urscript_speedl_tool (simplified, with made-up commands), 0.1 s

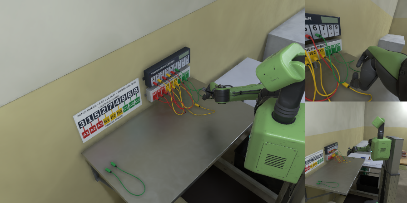R 214 922 1117, -42 82 39, 43 -20 88, 9, tips 17 30 106, 18 64 108, 6 43 74, -10 41 66. Base. Camera 1030, -5 65 76, 100 8 0

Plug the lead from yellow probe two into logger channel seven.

speedl(in_tool([-0.043, -0.011, 0.009, 0.03, -0.08, 0.16]), a=5)
rq_move(231)
set_thumb([0.000, 0.000, 0.000])
set_index([0.000, 0.000, 0.000])
set_middle([0.000, 0.000, 0.000])
set_ring([0.000, 0.000, 0.000])
set_base([0.000, 0.000, 0.00])
